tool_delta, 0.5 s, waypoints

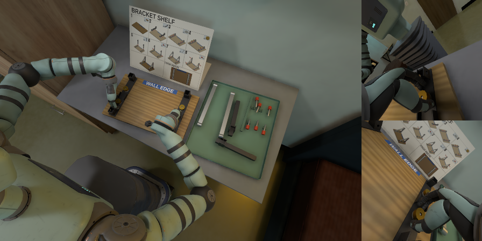R -68 797 323, 0 100 -1, 43 0 91, 32, tips 12 17 104, 21 62 105, 6 62 105. L -366 798 430, 0 100 0, -11 0 99, 33, tips 13 -16 105, 20 -61 106, 5 -61 105. Base. Camera 833, -5 92 38, 100 5 0

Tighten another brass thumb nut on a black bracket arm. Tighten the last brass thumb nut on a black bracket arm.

R493503470499501505500t500500500i500500500m500500500 L501502474501499496497t499497500i500500500m500500500 B500500500
